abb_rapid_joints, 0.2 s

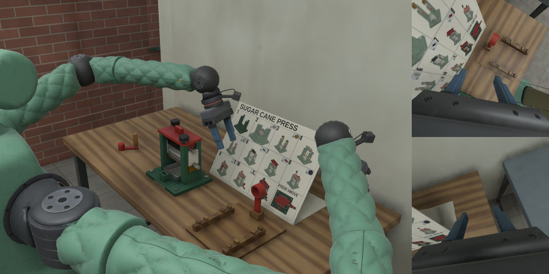R joints 94 86 -84 114 -113 76 51, 718 -619 205, 54 -20 -82, -35 -94 0, 58. L joints 101 17 -88 100 -77 70 -6, 696 -211 230, 2 -39 -92, -100 -2 -1, 62. Torso joints 564. Base. Camera -270 -845 784, 73 54 -42, 60 -80 0
T_ROB_R: MoveAbsJ [93.8,85.7,-83.8,114.3,-112.5,75.8,50.7], vmax, fine, tool0;
T_ROB_R: g_MoveTo 58.1;
T_ROB_L: MoveAbsJ [101.2,17.1,-88.5,100.1,-77.4,69.6,-6.1], vmax, fine, tool0;
T_ROB_L: g_MoveTo 62.2;
Set_torso [563.7];
Set_base [0.0,0.0,0.0];

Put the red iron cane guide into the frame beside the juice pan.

T_ROB_L: MoveAbsJ [102.3,16.0,-90.2,101.4,-81.9,66.4,6.0], vmax, fine, tool0;
Set_base [-0.1,0.0,0.0];
